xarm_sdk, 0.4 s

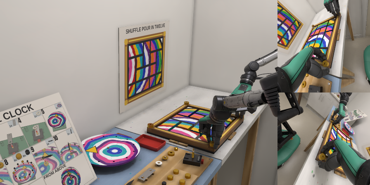R 369 -161 45, 0 2 -100, 6 100 2, 34, tips 15 22 124, 24 71 125, 6 71 126, -10 40 66, -22 39 59. L 375 183 44, 1 -1 -100, -62 78 -1, 33, tips 15 -23 125, 23 -71 126, 7 -71 126, -10 -40 66, -21 -39 60. Base. Camera 47 1185 574, 52 -79 -32, -83 -56 1
right.set_servo_cartesian([368.9, -160.9, 44.6, 178.6, 0.1, 176.7])
right.set_gripper_position(298)
right.move_thumb(14.8, 22.5, 124.3)
right.move_index(24.2, 71.4, 125.4)
right.move_middle(6.4, 70.9, 125.6)
right.move_ring(-9.9, 40.4, 65.7)
right.move_little(-21.6, 38.9, 59.2)
left.set_servo_cartesian([375.1, 182.6, 44.3, -179.3, 0.1, -141.4])
left.set_gripper_position(296)
left.move_thumb(15.3, -23.0, 124.8)
left.move_index(23.3, -71.4, 125.7)
left.move_middle(6.7, -71.3, 125.7)
left.move_ring(-10.0, -40.2, 66.0)
left.move_little(-21.1, -39.2, 59.5)
base.move(0.0, 0.0, 0.0)

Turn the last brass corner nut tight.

right.set_servo_cartesian([369.5, -160.1, 45.3, 178.5, 0.0, 219.7])
right.move_thumb(15.0, 21.9, 124.4)
right.move_index(24.2, 72.3, 125.3)
right.move_middle(6.4, 71.6, 125.4)
right.move_ring(-9.9, 40.4, 65.3)
right.move_little(-21.0, 38.9, 58.6)
left.set_servo_cartesian([377.1, 182.9, 45.3, -178.5, 0.7, -119.1])
left.set_gripper_position(295)
left.move_thumb(15.2, -23.1, 124.8)
left.move_index(23.3, -71.3, 125.7)
left.move_middle(6.2, -72.0, 125.8)
left.move_ring(-10.0, -40.3, 65.7)
left.move_little(-21.7, -39.3, 59.1)
base.move(0.0, 0.1, 0.0)
